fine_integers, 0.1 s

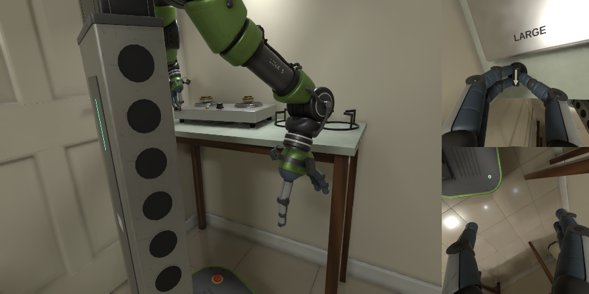R 193 -238 751, 25 0 -97, 97 0 25, 126, tips 0 -75 146, 12 74 147, -12 74 147. L 272 624 923, 7 31 -95, 7 -95 -31, 6, tips 0 13 144, 12 -11 146, -12 -9 146. Base. Camera -250 -578 1056, 52 81 -28, 83 -56 -6
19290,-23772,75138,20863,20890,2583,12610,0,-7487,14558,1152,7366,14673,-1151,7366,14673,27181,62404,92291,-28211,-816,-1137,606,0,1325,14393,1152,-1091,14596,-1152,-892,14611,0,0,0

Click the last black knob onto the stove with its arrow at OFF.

19279,-23755,75144,20870,20895,2595,12610,0,-7483,14560,1152,7360,14675,-1151,7360,14675,28237,61513,94505,-26901,5046,-1094,0,0,-753,13346,1151,437,13887,-1152,794,13811,2,-1,1
